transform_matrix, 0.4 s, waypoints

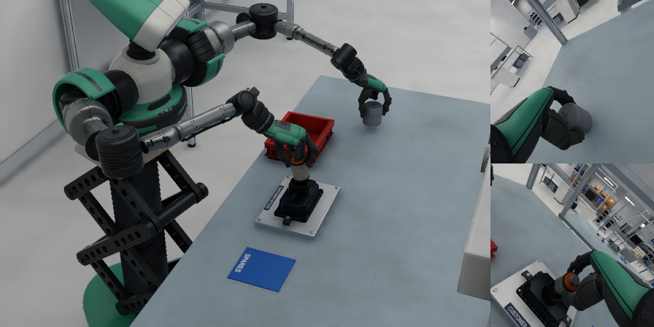R 524 60 149, 18 11 -98, 84 50 21, 35, tips 15 22 124, 24 71 125, 7 72 125, -10 43 56, -22 42 50. L 484 541 60, -1 0 -100, -58 -81 0, 50, tips 15 -14 124, 24 -79 125, 6 -80 126, -10 -43 56, -22 -41 51. Base. Camera 1356 -1235 1151, -51 66 -55, 80 60 -2
right matrix: -0.515 0.837 0.184 0.524 0.857 0.503 0.110 0.060 -0.001 0.214 -0.977 0.149; gripper: 0.035; thumb: 0.015 0.022 0.124; index: 0.024 0.071 0.125; middle: 0.007 0.072 0.125; ring: -0.010 0.043 0.056; little: -0.022 0.042 0.050
left matrix: 0.815 -0.580 -0.008 0.484 -0.580 -0.815 0.004 0.541 -0.009 0.001 -1.000 0.060; gripper: 0.050; thumb: 0.015 -0.014 0.124; index: 0.024 -0.079 0.125; middle: 0.006 -0.080 0.126; ring: -0.010 -0.043 0.056; little: -0.022 -0.041 0.051
base: 0.000 0.000 0.000

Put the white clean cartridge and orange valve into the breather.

right matrix: -0.515 0.837 0.185 0.523 0.857 0.503 0.111 0.059 0.000 0.215 -0.977 0.142; gripper: 0.020; thumb: 0.016 0.035 0.122; index: 0.023 0.064 0.124; middle: 0.006 0.064 0.123; ring: -0.011 0.043 0.056
left matrix: 0.815 -0.579 -0.008 0.484 -0.579 -0.815 0.004 0.542 -0.009 0.001 -1.000 0.060; gripper: 0.035; thumb: 0.020 -0.061 0.108; index: 0.021 -0.054 0.119; middle: 0.006 -0.058 0.120; ring: -0.010 -0.042 0.056; little: -0.021 -0.041 0.051
